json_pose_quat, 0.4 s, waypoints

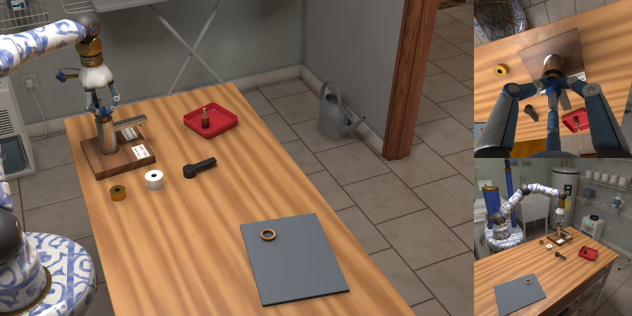R 288 477 1007, -1 -1 -100, 58 81 -1, 18, tips 0 -16 146, 15 9 146, -14 9 146. Base. Camera 401 -929 1847, 15 78 -60, 98 -21 -3
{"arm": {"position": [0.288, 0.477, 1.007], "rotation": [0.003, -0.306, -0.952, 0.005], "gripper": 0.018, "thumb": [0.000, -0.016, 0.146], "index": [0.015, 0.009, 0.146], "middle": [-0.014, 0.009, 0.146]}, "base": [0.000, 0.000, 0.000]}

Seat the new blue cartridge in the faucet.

{"arm": {"position": [0.288, 0.477, 1.006], "gripper": 0.020, "thumb": [0.000, -0.018, 0.146], "index": [0.017, 0.009, 0.147], "middle": [-0.016, 0.009, 0.146]}}
